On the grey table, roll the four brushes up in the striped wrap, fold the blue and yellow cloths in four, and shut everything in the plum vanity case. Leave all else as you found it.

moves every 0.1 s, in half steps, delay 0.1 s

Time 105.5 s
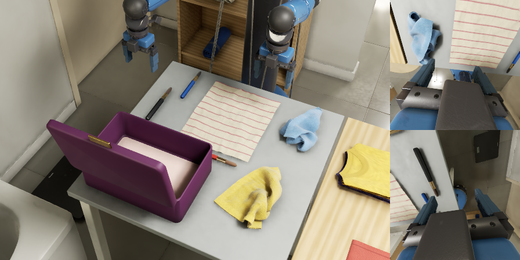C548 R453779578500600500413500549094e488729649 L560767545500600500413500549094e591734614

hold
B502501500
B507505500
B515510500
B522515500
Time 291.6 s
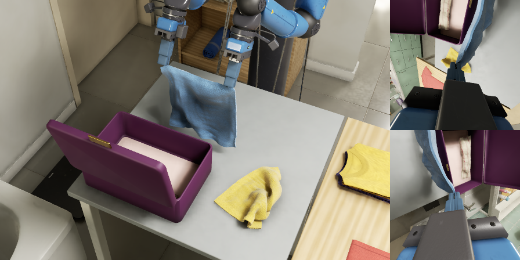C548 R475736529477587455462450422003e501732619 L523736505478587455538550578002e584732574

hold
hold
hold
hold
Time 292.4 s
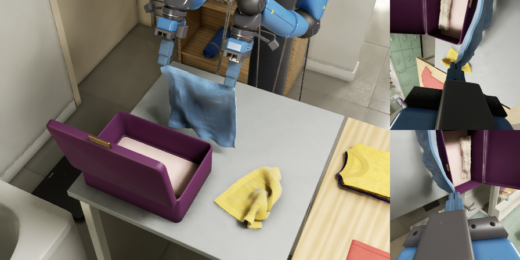C548 R475736529477587455462450422003e501732619 L523736505478587455538550578002e584732574

hold
hold
hold
hold
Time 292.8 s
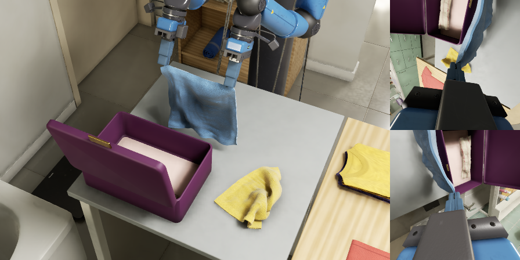C548 R475736529477587455462450422003e501732619 L523736505478587455538550578002e584732574

hold
hold
hold
hold
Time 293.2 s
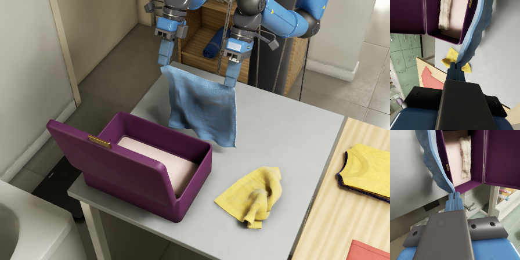C548 R475736529477587455462450422003e501732619 L523736505478587455538550578002e584732574

hold
hold
hold
hold
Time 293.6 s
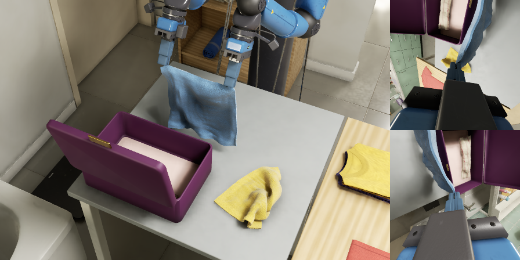C548 R475736529477587455462450422003e501732619 L523736505478587455538550578002e584732574

hold
R498506497499500498500 L498506497
R496514493501500497500 L498516492502500499500
R492530490505500497500 L496530489505500497500
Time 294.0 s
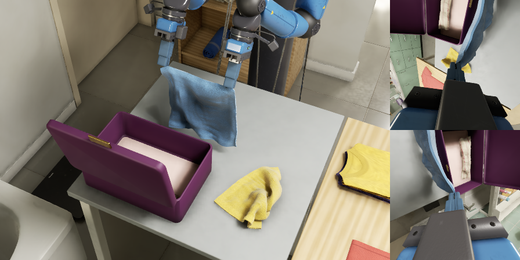C548 R475737528478587455462450422003e501732619 L522737504478587455538550578002e584732574

R492542491507500496500 L496540489509500495500
R501548502509500495500 L502548503509500495500
R510550517510500497500 L509550520509500495500
R515548531510500497500 L515548531509500495500
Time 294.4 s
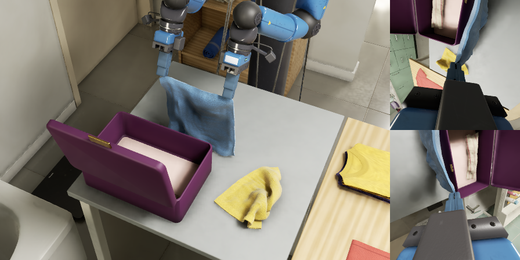C548 R475747527481590461461456419003e501732619 L522747504481590461540543581002e585732574

R517544534509500495500 L519544533510500497500
R517544534509500495500 L517544534510500497500
R515546535509500495500 L517544534509500495500
R515544535509500495500 L517544534509500495500
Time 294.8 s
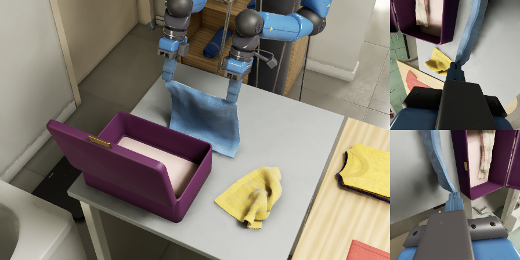C548 R478757535483593467459463416003e502733626 L526757511484593467541537584002e590733579

R517542534509502495500 L517544534509500495500
R519542538509502495500 L519542538509502495500
R520540539509500495500 L520540539508502498500
R520538539507500496500 L520538539508500498500
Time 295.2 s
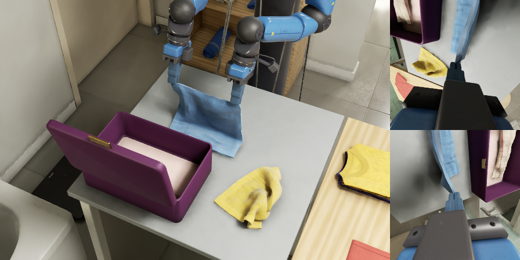C548 R482767543486595473458470415003e504734633 L530767519487595473543530585002e595734583

R520536539507500496500 L520536539509500495500
R521536541507500496500 L521534541509500495500
R521534541509500495500 L522534543507500496500
R520532544510500497500 L523532545507500496500
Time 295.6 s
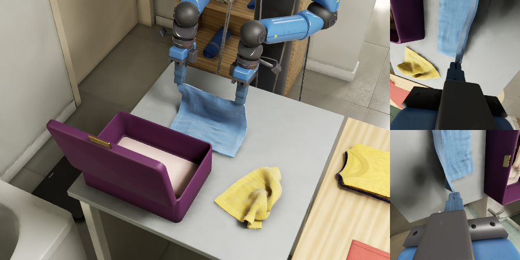C548 R487776553490597479457477413002e505734642 L535776529490597479543523587002e602734590

R521530546508500498500 L523530545507500496500
R524528546507500496500 L523528545508500498500
R524526546507500496500 L524526546508500498500
R524526546507500496500 L522526547507500496500
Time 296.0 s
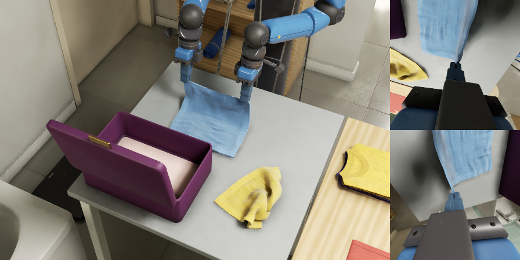C548 R491782562492598484456482412002e506734649 L539781538492598484544518588002e607734593

R524526546507500496500 L522526547507500496500
R524526546507500496500 L524524546507500496500
R522524547507500496500 L524522546507500496500
R523524549507500496500 L524524546508500498500
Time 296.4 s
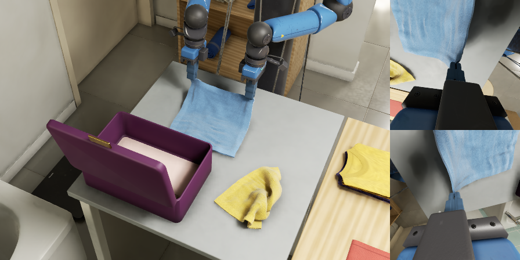C548 R496787572494599489456488411002e507733657 L544787548495599489544512589002e614732597

R524524546507500496500 L522524547508500498500
R521522541505500497500 L522522543507500496500
R518518536505500497500 L518518536505500497500
R512512525 L512512525503500498500
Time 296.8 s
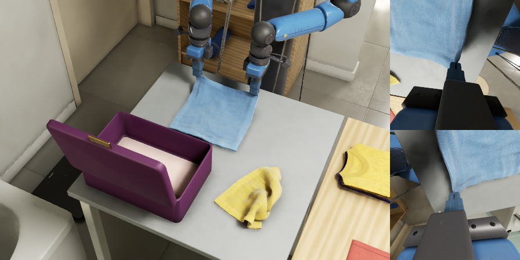C548 R501792582496600494456493411002e506731665 L549792558497600494544507590002e621731599

R507508517503500498500 L508508514
L504504507502500499500
hold
hold
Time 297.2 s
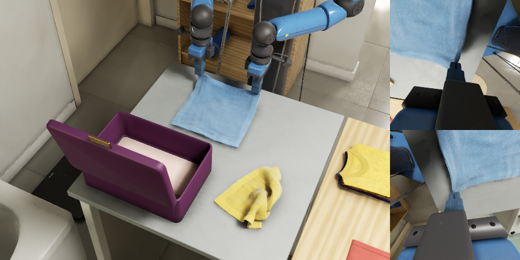C548 R502794585497600495456495411002e506730667 L551794561498600495544505590002e624730599

R500500500
hold
R500494496 L500494496
R499488489 L500488491
R495478480500498500500 L497480483
R493472474 L494472473502500499500
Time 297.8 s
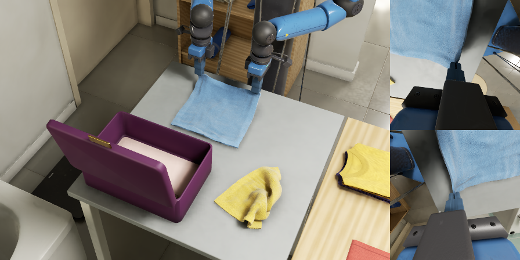C548 R502793584497600495456495411002e506730666 L551792560498600495544505590002e623730599

R491468468502500499500 L494466469502498499500
R490466466 L493466467502498499500
R488470463503498498500 L491472464
R486476462 L487476461503500498500
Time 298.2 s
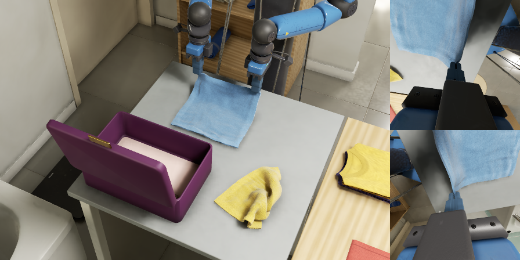C548 R501786577498600496456495410002e506732659 L549786554498600497543504590002e618731599

R484482459504500500500 L486482459505498497500
R483488457504500500500 L484488459
R481492458505500497500 L481492458503500498500
R481494458505500497500 L483494457505500497500
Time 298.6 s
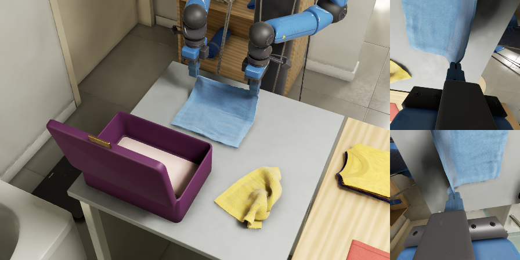C548 R497782568499600499457499410002e506734648 L546781545499600499543501590002e609733595

R481496458503500498500 L481496458505500497500
R481498458505500497500 L481500458505500497500
R481500458505500497500 L481502458505500497500
R479504459506500499500 L481502458505500497500
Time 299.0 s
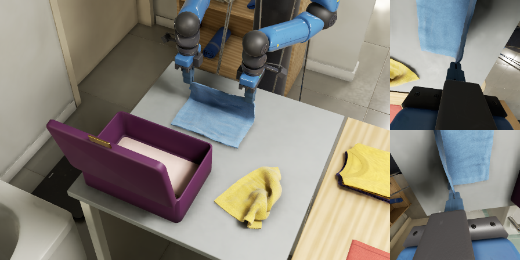C548 R493781559501600503457503410002e504734635 L542781535501600503543496590002e599734587

R479506459506500499500 L481506458505500497500
R482508460505500497500 L480510461505500497500
R482514460507500496500 L480514461505500497500
R481518462507500496500 L483518461507500496500
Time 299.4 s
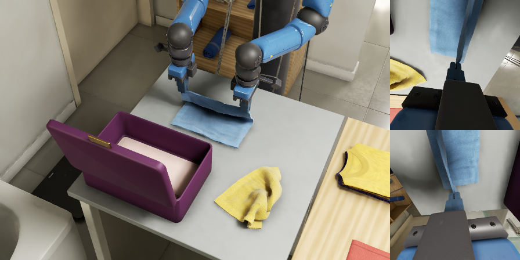C548 R488783550503600507457508410002e502733623 L538782526504600508543491590002e591733578

R482522464507500496500 L483524466507500496500
R484526468507500496500 L484526468507500496500
R485530469508500498500 L485530469507500496500
R486532471508500498500 L486532471508500498500
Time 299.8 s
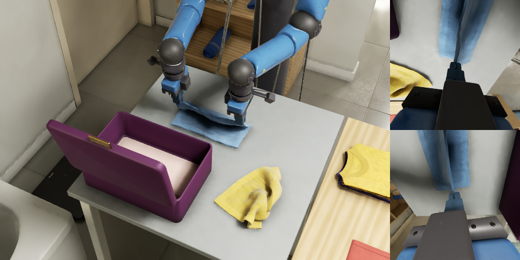C548 R485788542506599514458515411002e499729612 L534788518507599514542485589002e583731570

R487534473507500496500 L487534473508500498500
R488534475507500496500 L488534475507500496500
R491534480507500496500 L491534480507500496500
R492534486507500496500 L494532485507500496500
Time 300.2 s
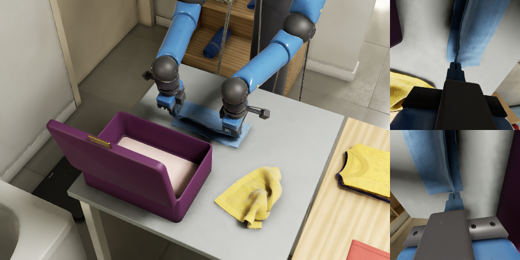C548 R482796535509598520458522412002e495724600 L531795512509598520542478588002e577728561

R496530493505500497500 L496528493505500497500
R500522500503500498500 L500524500503500498500
R502514503 L502516503
R501508502 L501508502
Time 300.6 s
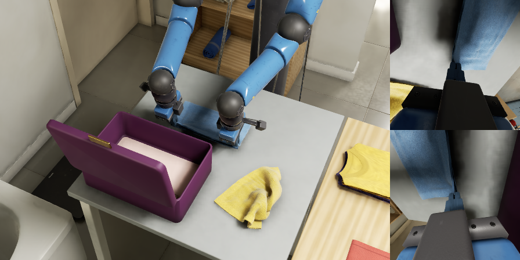C548 R481802534511596524459527413002e493720593 L530802510512596524541473587002e573724555

hold
L500500500502500499500
hold
R501500502502500499500
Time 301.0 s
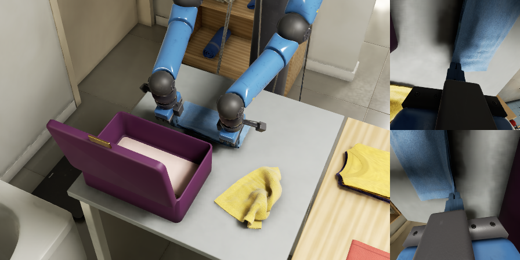C548 R481803534511596524459527413002e493720592 L530803510512596525541473587002e572724555

R501500502
hold
R500500500500500500526 L501500502500500500526
hold
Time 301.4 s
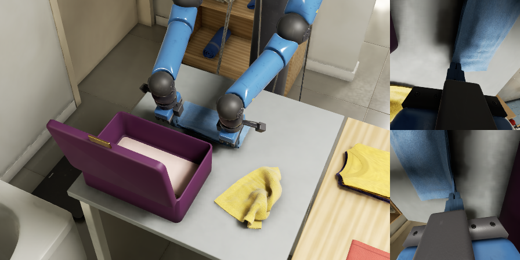C548 R481803534512596525459527413002e493720592 L530803510512596525541472587002e572724554

hold
hold
hold
hold
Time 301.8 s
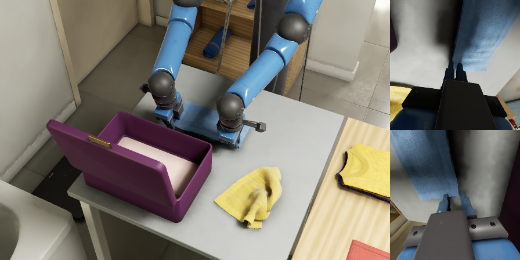C548 R481804534512596525459527413028e493719592 L530803510512596525541472587016e572724555

hold
hold
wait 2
R500498500 L500496500
R499486498498500501500 L499486498498500501500
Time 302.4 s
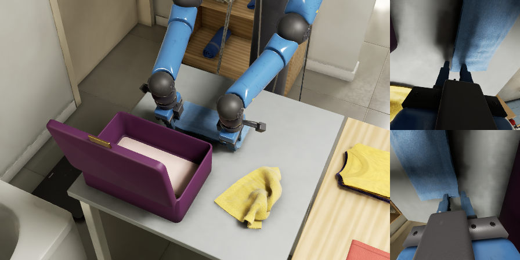C548 R481804534512596525459527413028e493719592 L530803510512596525541472587028e572724555

R497474499495500503500 L499476498495498503500
R491464505491500505500 L500466500493490504500
R484456509490502506500 L501462502492482502500
R481462515490502506500 L506470506493474499500
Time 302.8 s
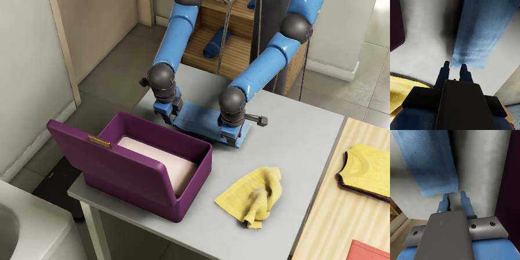C548 R479797534509598520458522412028e494722597 L530798510509597522537477590028e574726557

R478472519491502505500 L508482507495470498500
R478476522491502505500 L508488507496468500500
R477478520491504505500 L507490508496468500500
R478480522493504504500 L508492509495468498500
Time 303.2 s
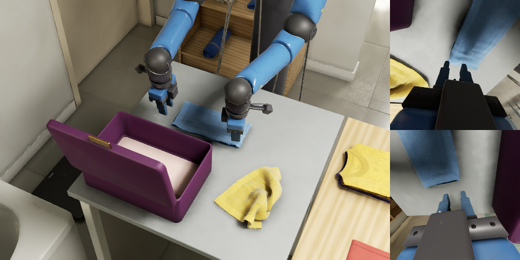C548 R474791538505599512456513411028e495727606 L532793511504598519515481597028e579728562

R478480522493502504500 L510492510495468498500
R478480522491502505500 L509490509497470499500
R478480522491502505500 L508490510497470499500
R476478523491502505500 L508494510497468499500
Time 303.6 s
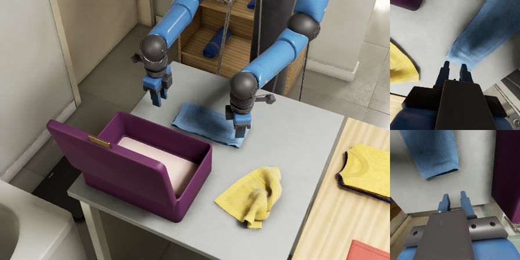C548 R469786543502600506453506412028e495730613 L534791513501599516491484598028e582730566

R474478524491502505500 L508496509497468499500
R475476525491502505500 L505494509496468500500
R475474525490502506500 L506496510496468500500
R474474528490502506500 L506500510497468499500
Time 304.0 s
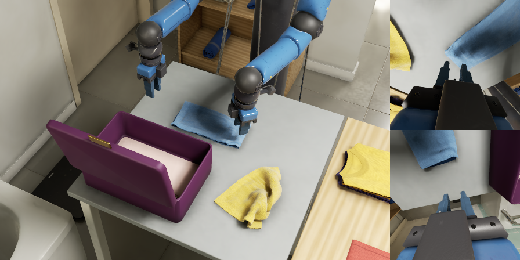C548 R464781548499600498452498412028e497732620 L535790515498599513467487594028e585732570

R471472530490502506500 L508502510500468500500
R469470531490500506500 L505502509498470501500
R470470533488500507500 L505504509498470501500
R470468533488500507500 L506508510500468500500
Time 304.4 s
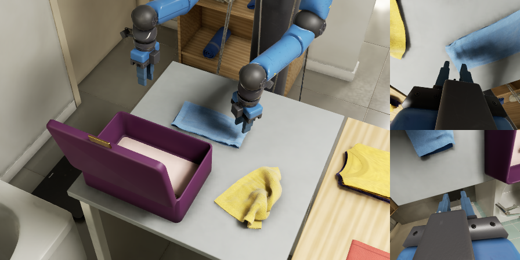C548 R457775555494599490452488413028e498733628 L536791517495599511445488583028e588733573

R469466535488500507500 L505508509501468502500
R466466537487500510500 L503510510499468503500
R466466537487500510500 L503510510499468503500
R468464536486500508500 L504512511501468502500
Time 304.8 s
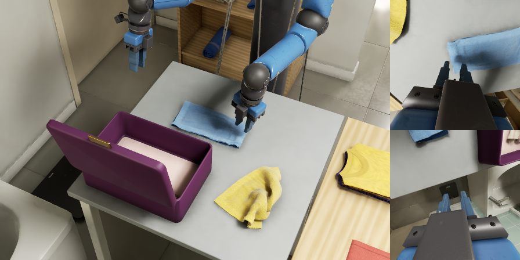C548 R450767563488597479453476415028e502734635 L537793519491599509427487567028e591733577

R468464536486500508500 L506512510501468502500
R468468534488500507500 L502510508500472500500
R474472528490500506500 L502508508500476500500
R481482520494502506500 L503506505499484503500
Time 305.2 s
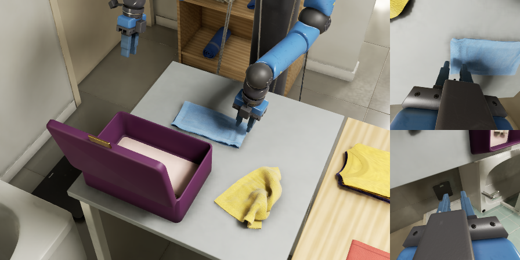C548 R443760570483594470454465418028e505734640 L538795521489599507414487548028e594734580

R489490513497502504500 L502504503501490502500
R497494506498500501500
R498498501
hold
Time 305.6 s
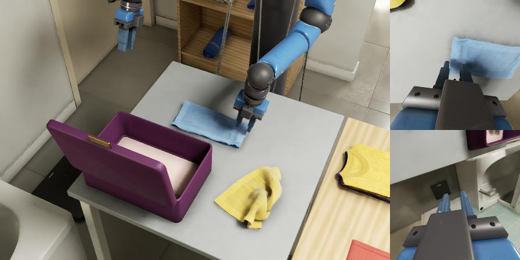C548 R441757573481593467455462419028e507734641 L538796522487599506411486542028e595734581

hold
L500506500
L499512498500498500500
L499520498500496500500
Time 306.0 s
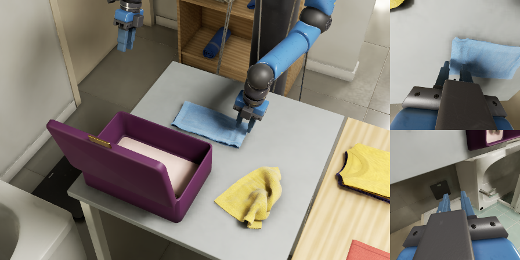C548 R441757573481593467455462419028e506734641 L538797522487599507411486542028e595734581

L499524498498496501500
L496526497498496501500
L496526497500496500500
L496524497
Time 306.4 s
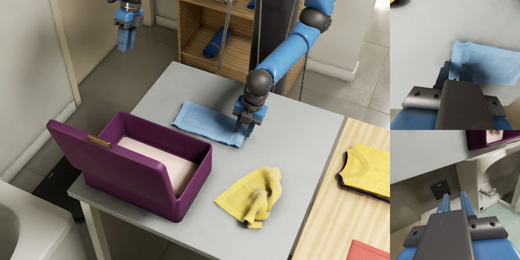C548 R441757573481593467455462419028e506734641 L538803521487599506409486539028e594734581

L498520497500498500500
L499512498
L500508500500498500500
hold
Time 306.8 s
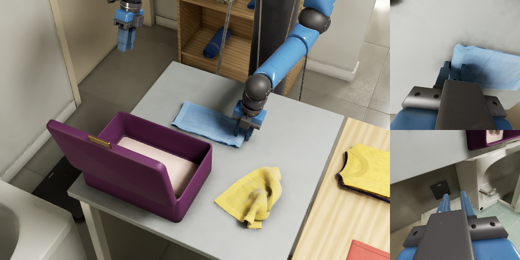C548 R441757573481593467455462419028e506734641 L537806521487599506409486538028e593734580

hold
hold
L500502500499500498493
hold
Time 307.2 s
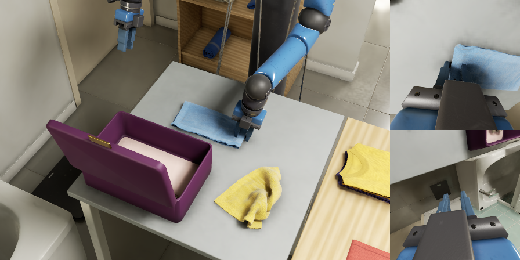C548 R441757573481593467455462419028e506734641 L537806521487599506408486538028e593734580

L500502500500500500500
L501502502500500500493
hold
L501504502500500500494
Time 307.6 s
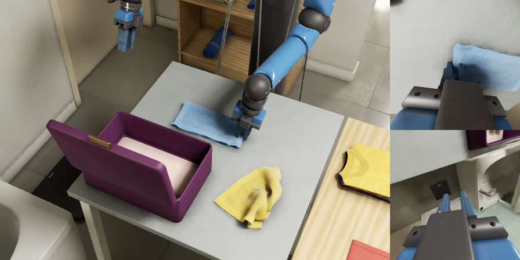C548 R441757573481593467455462419028e506734641 L537806521487599505408486538015e593734580

hold
R500500500 L501504502502500499496
hold
L501506502500500500497
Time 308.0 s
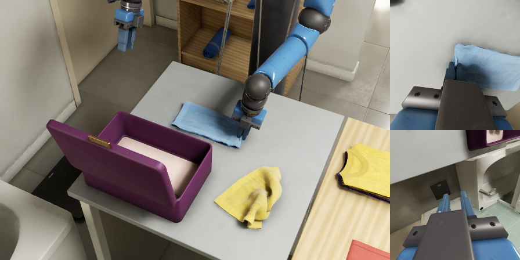C548 R441757573481593467455462419028e506734641 L537806521487599505408486537007e593734580

hold
hold
L502506503
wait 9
L502502503
L500498504
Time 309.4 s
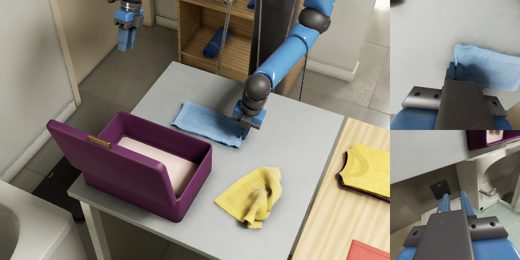C548 R441757573481593467455462419028e507734641 L537806521486599505408486537005e593734580

L497490504501502497500
L497482504
L496476505499500498500
L495474503
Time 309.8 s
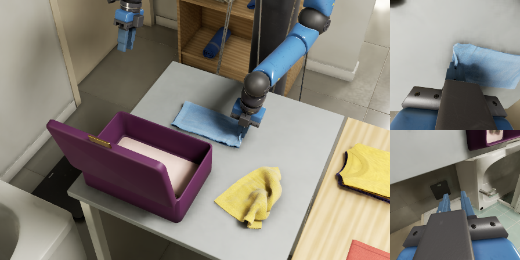C548 R441758573481593467455462419028e507734641 L537804521488599505409487538004e593734580

L495474503
L494474501
L497478502
L497484502499500498500
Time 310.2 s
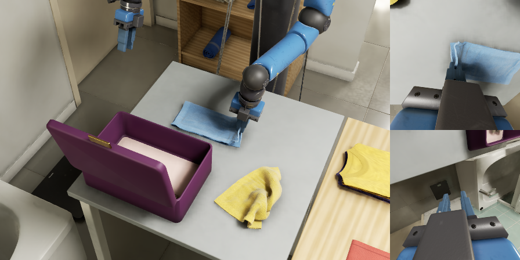C548 R441757573481593467455462419028e507734641 L535798522488599505408487538004e593734580

hold
hold
hold
hold
L497494499
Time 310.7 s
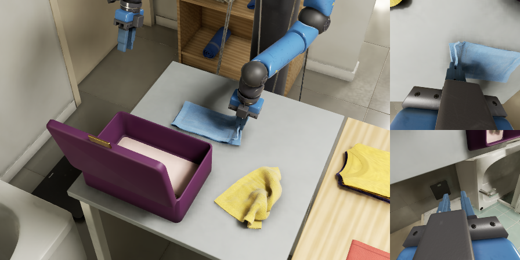C548 R441757573481593467455462419028e507734641 L535796522489599504408488538004e593734580

L492486502
L486476508499500498500
L483468510500500496500
L479462512
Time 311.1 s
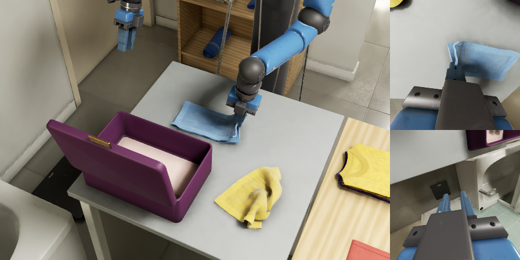C548 R441757573481593467455462419028e507734641 L533792523490599504408489538004e593734580

L477460513501500497500
L475464512498500497500
L471470514497500495500
L466476517499500494500
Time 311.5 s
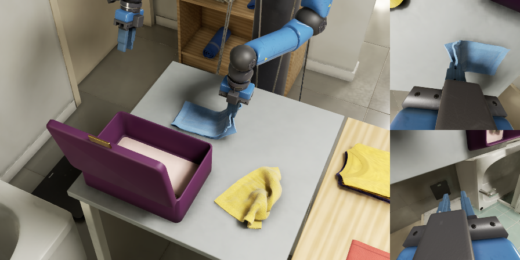C548 R441757573481593467455462419028e507734641 L527784526493600503408492538004e590733579

L461482517499500494500
L460488518497502495500
L461492520497502495500
L461494520498500492500
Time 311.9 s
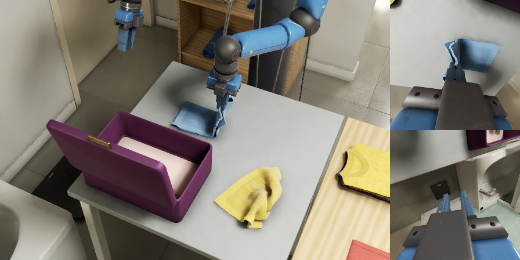C548 R441757573481593467455462419028e507734641 L519780530497600501408497539004e585733576

L460498518498500492500
L458498519497500495500
L458500519497500495500
L460502518496502493500
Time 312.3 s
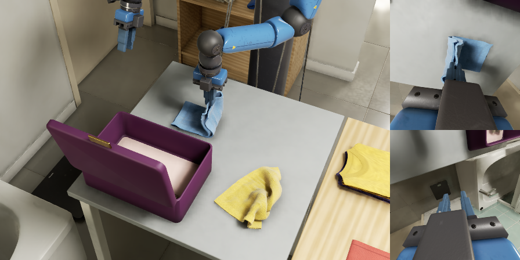C548 R441757573481593467455462419028e507734641 L510780534503600499408503539004e578731574

L460504518496502493500
L460506518499500494500
L460510518499500494500
L461514517496500493500
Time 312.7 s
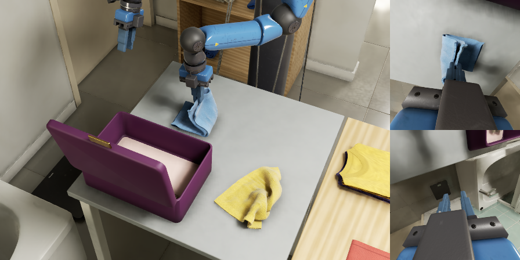C548 R441757573481593467455462419028e507734641 L499782538509600496409510539004e567727573

L464516518496502493500
L466520517496502493500
L465524515496500493500
L467526514497500495500
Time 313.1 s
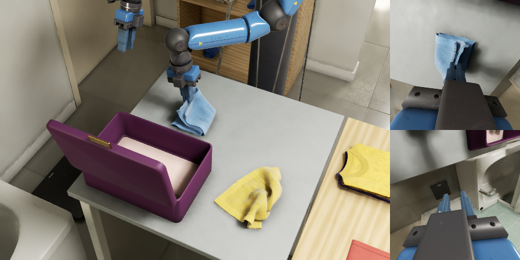C548 R441757573481593467455462419028e507734641 L493786542515599494410516540003e560724573

L469528515499500494500
L471530514499500494500
L473532513497500495500
L480534509497502495500
